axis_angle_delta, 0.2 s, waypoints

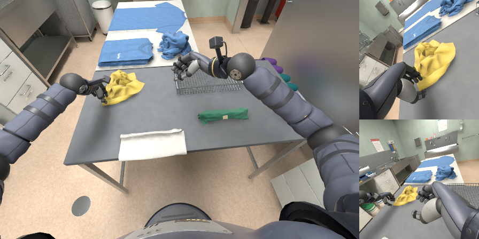R 573 -41 1097, 4 81 -58, 99 3 11, 30, tips 15 24 125, 21 70 126, 4 69 125, -13 70 122, -27 71 109. L 669 301 905, 5 -7 -100, -99 -17 -4, 27, tips 15 -26 125, 21 -68 125, 4 -68 125, -13 -68 122, -28 -70 109. Base. Head -6 54. Camera 123 -7 1441, 58 -6 -81, -10 -99 0

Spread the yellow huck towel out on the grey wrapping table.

right position: 0.1 0.1 1.7; rotation: 0.89 -0.45 0.01 6.0; gripper: 3.0; thumb: 0.0 0.0 0.0; index: 0.0 0.0 0.0; middle: 0.0 0.0 0.0; ring: 0.0 0.0 0.0; little: 0.0 0.0 0.0
left position: 0.7 0.5 -1.6; rotation: 0.27 -0.96 0.07 2.3; gripper: 2.7; thumb: 0.0 0.0 0.0; index: 0.0 -0.1 0.0; middle: 0.0 0.0 0.0; ring: 0.0 0.0 0.0; little: 0.0 0.0 0.0
base: 0.0 0.0 0.0
head: -0.2 0.0
